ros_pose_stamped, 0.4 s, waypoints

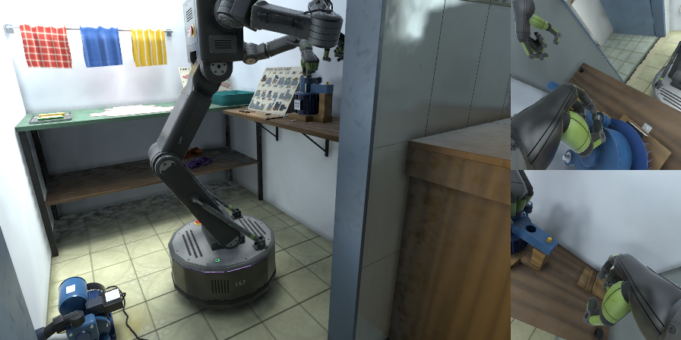R 474 -185 1035, 0 0 -100, 99 13 0, 23, tips 17 21 106, 17 73 107, 6 44 74, -10 40 66, -21 39 60. L 496 66 968, 0 0 -100, 24 97 0, 4, tips 18 -33 106, 19 -60 107, 7 -45 63, -10 -41 57, -22 -40 51. Base. Camera -329 -1296 1027, 35 88 -32, 93 -38 -3
right_pose: {position: {x: 0.4735, y: -0.1852, z: 1.0354}, orientation: {x: 0.658, y: 0.753, z: 0.001, w: 0.002}}
right_gripper: {position: 0.0230}
right_thumb: {thumb_x: 0.0168, thumb_y: 0.0205, thumb_z: 0.1062}
right_index: {index_x: 0.0169, index_y: 0.0732, index_z: 0.1073}
right_middle: {middle_x: 0.0062, middle_y: 0.0438, middle_z: 0.0743}
right_ring: {ring_x: -0.0096, ring_y: 0.0399, ring_z: 0.0659}
right_little: {little_x: -0.0209, little_y: 0.0392, little_z: 0.0599}
left_pose: {position: {x: 0.4962, y: 0.0665, z: 0.9676}, orientation: {x: -0.119, y: -0.993, z: -0.002, w: 0.000}}
left_gripper: {position: 0.0041}
left_thumb: {thumb_x: 0.0184, thumb_y: -0.0333, thumb_z: 0.1062}
left_index: {index_x: 0.0185, index_y: -0.0597, index_z: 0.1074}
left_middle: {middle_x: 0.0066, middle_y: -0.0451, middle_z: 0.0625}
left_ring: {ring_x: -0.0097, ring_y: -0.0408, ring_z: 0.0566}
left_little: {little_x: -0.0219, little_y: -0.0405, little_z: 0.0514}
base: {forward: 0.0000, left: 0.0000, turn_left: 0.000}

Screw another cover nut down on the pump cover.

right_pose: {position: {x: 0.4729, y: -0.1840, z: 1.0358}, orientation: {x: 0.658, y: 0.753, z: 0.000, w: 0.002}}
right_gripper: {position: 0.0236}
right_index: {index_x: 0.0166, index_y: 0.0740, index_z: 0.1076}
right_middle: {middle_x: 0.0062, middle_y: 0.0439, middle_z: 0.0744}
right_ring: {ring_x: -0.0097, ring_y: 0.0399, ring_z: 0.0656}
right_little: {little_x: -0.0206, little_y: 0.0392, little_z: 0.0599}
left_pose: {position: {x: 0.4944, y: 0.0707, z: 0.9675}, orientation: {x: 0.306, y: -0.952, z: -0.006, w: 0.003}}
left_gripper: {position: 0.0098}
left_thumb: {thumb_x: 0.0184, thumb_y: -0.0298, thumb_z: 0.1056}
left_index: {index_x: 0.0184, index_y: -0.0641, index_z: 0.1074}
left_middle: {middle_x: 0.0066, middle_y: -0.0441, middle_z: 0.0675}
left_ring: {ring_x: -0.0097, ring_y: -0.0397, ring_z: 0.0586}
left_little: {little_x: -0.0210, little_y: -0.0394, little_z: 0.0544}
